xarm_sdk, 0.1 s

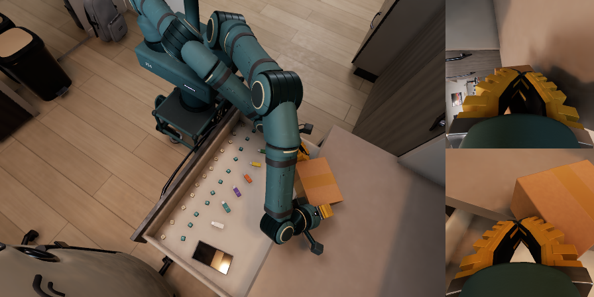R 214 606 260, -8 83 -55, 89 31 34, 0. L 354 732 271, -70 59 -41, 29 -29 -91, 0. Camera 639 516 974, -37 -20 -90, -54 84 4
right.set_servo_cartesian([213.7, 606.0, 260.5, 148.1, -49.5, 134.6])
right.set_gripper_position(0)
left.set_servo_cartesian([353.8, 732.1, 271.0, -113.9, 1.9, 49.1])
left.set_gripper_position(0)

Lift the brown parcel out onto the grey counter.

right.set_servo_cartesian([217.2, 619.2, 259.7, 147.5, -49.8, 134.9])
right.set_gripper_position(1)
left.set_servo_cartesian([352.2, 741.3, 268.4, -113.9, 2.1, 49.2])
